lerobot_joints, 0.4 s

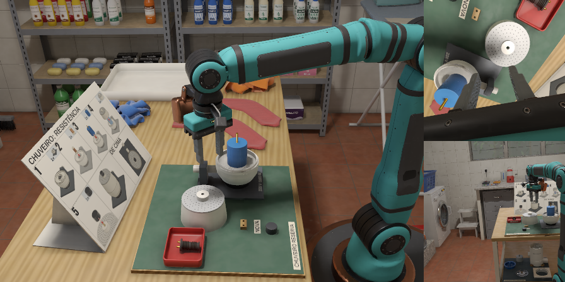R joints -11 -6 101 0 85 68, 583 104 188, -1 -1 -100, 84 55 -1, 48. Camera 564 1036 805, 1 -85 -53, -100 1 -3
{"j1.pos": -11.4, "j2.pos": -6.2, "j3.pos": 101.2, "j4.pos": -0.2, "j5.pos": 85.2, "j6.pos": 68.2, "grip.pos": 43}

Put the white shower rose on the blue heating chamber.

{"j1.pos": -14.2, "j2.pos": -3.2, "j3.pos": 104.9, "j4.pos": 0.0, "j5.pos": 78.2, "j6.pos": 19.3, "grip.pos": 43}
